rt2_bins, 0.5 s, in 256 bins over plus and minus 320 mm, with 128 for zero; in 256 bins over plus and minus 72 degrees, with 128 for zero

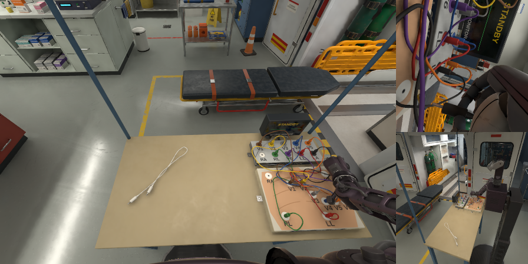R 402 -582 958, 32 -81 -50, 94 35 3, 2, tips 13 27 90, 16 46 91, 6 37 53, -8 35 47, -18 35 42. Base. Head -2 52. Camera 125 -7 1559, 62 -2 -79, -3 -100 0

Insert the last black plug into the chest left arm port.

0 128 127 120 128 128 128 255 128 125 130 127 131 131 128 128 128 128 129 127 128 128 128 128 128 128 128 128
